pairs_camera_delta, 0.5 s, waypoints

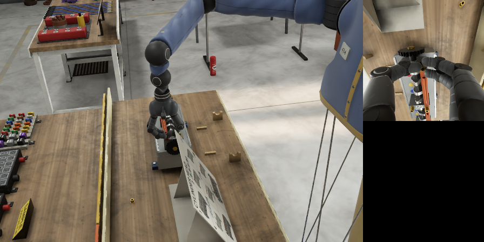R -63 62 1626, 5 85 53, -100 4 3, 2, tips 0 -15 159, 15 5 158, -15 12 160. Base. Camera 1081, -5 -85 -52

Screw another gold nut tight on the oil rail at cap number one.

position x=+7 y=+0 z=+3 rotation rx=-2.8 ry=-43.4 rz=-27.0 grip=+10 thumb thumb_x=+0 thumb_y=-3 thumb_z=+0 index index_x=+0 index_y=+9 index_z=+1 middle middle_x=+0 middle_y=+3 middle_z=+0 | base forward=+0 left=+0 turn_left=+0.0
